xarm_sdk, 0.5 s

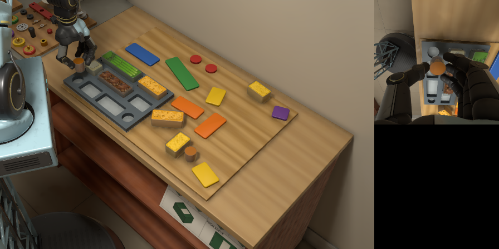R 271 480 131, 1 1 -100, 85 52 1, 36, tips 0 -28 175, 30 23 176, 0 31 179, -30 21 176. Base. Camera 280 -861 1243, 20 63 -75, 96 -28 2
arm.set_servo_cartesian([270.7, 480.0, 131.3, 179.3, 0.1, 121.5])
arm.set_gripper_position(202)
arm.move_thumb(0.0, -28.4, 175.5)
arm.move_index(30.3, 22.9, 176.2)
arm.move_middle(0.0, 31.1, 179.0)
arm.move_ring(-30.3, 21.4, 176.4)
base.move(0.0, 0.0, 0.0)

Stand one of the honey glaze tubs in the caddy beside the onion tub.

arm.set_servo_cartesian([252.9, 486.7, 92.3, 179.3, -0.1, 120.7])
arm.set_gripper_position(121)
arm.move_thumb(0.0, -20.6, 173.3)
arm.move_index(30.3, 23.0, 176.2)
arm.move_middle(0.0, 20.1, 176.6)
arm.move_ring(-30.3, 21.1, 176.2)
base.move(0.1, 0.0, 0.0)
